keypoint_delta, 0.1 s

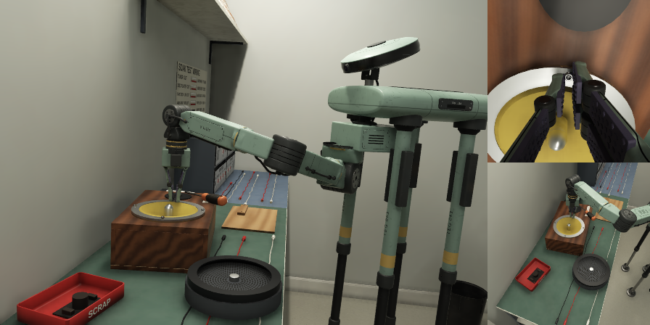R -195 310 1246, 0 100 1, 99 0 17, 7. Base. Camera 462, 1 15 99, 100 -7 0

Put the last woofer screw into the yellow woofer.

R496501501506500513495500487 B500500500
